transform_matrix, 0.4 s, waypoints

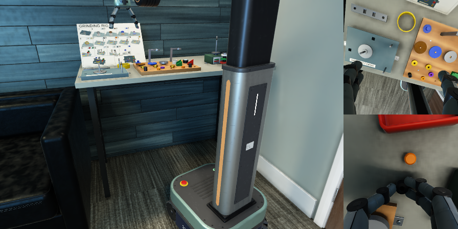R 442 -524 869, 0 0 -100, -1 100 0, 13, tips 0 -16 145, 12 14 147, -12 15 147. L 563 239 1105, 0 0 -100, 0 -100 0, 126, tips 0 75 145, 12 -74 147, -12 -74 147. Base. Camera -677 709 1124, 78 -49 -39, -53 -85 -1
right matrix: -1.000 -0.010 0.000 0.442 -0.010 1.000 0.003 -0.524 0.000 0.003 -1.000 0.869; gripper: 0.013; thumb: 0.000 -0.016 0.145; index: 0.012 0.014 0.147; middle: -0.012 0.015 0.147
left matrix: 1.000 0.000 0.001 0.563 0.000 -1.000 0.002 0.239 0.001 -0.002 -1.000 1.105; gripper: 0.126; thumb: 0.000 0.075 0.145; index: 0.012 -0.074 0.147; middle: -0.012 -0.074 0.147
base: 0.000 0.000 0.000

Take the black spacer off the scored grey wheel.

right matrix: -1.000 -0.009 0.000 0.442 -0.009 1.000 0.003 -0.523 0.000 0.003 -1.000 0.869; gripper: 0.028; thumb: 0.000 -0.023 0.145; index: 0.012 0.022 0.147; middle: -0.012 0.023 0.147
left matrix: 1.000 0.000 0.002 0.563 0.000 -1.000 0.001 0.239 0.002 -0.001 -1.000 1.105
